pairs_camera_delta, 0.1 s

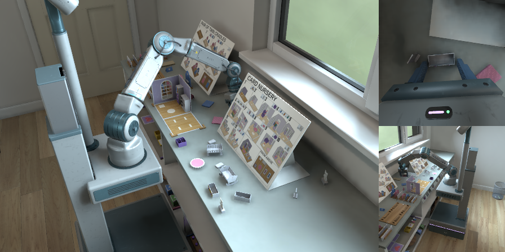R 244 -57 1766, 22 91 35, -81 37 -46, 70. Base. Camera 1710, -5 -82 -57

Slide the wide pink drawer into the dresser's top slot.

position x=+0 y=+3 z=+2 rotation rx=+0.0 ry=+0.0 rz=-0.1 | base forward=+0 left=+0 turn_left=+0.0
